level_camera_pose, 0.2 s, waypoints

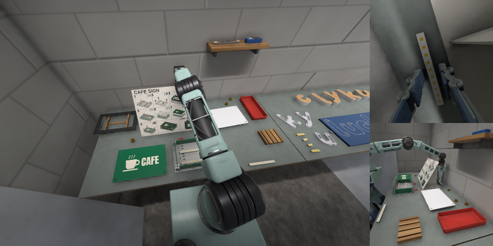R -32 661 725, 0 100 0, 10 0 -99, 32. Base. Head -8 50. Camera 691, 0 77 64, 100 0 0
R492665431500600500510500401032 B500500500 E500500

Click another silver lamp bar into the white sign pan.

R492666431499600500509500400032 E504498
